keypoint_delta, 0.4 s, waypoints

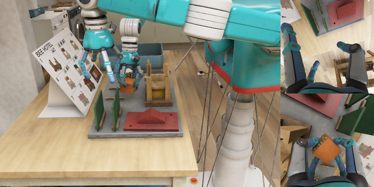R -64 414 924, -8 98 -20, -90 1 43, 53, tips 0 -33 123, 29 0 123, 0 34 123, -33 0 123. L -122 271 689, 0 100 0, 92 0 40, 68, tips 0 41 123, 95 0 110, 0 -41 123, -96 0 109. Base. Camera 515, -2 45 89, 100 4 0

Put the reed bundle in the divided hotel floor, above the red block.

R560443542500500518519499480t500510497i487500496m500486496r515500496 L500500500504500502496500498t500500500i501500499m500499500r500500500 B500500500
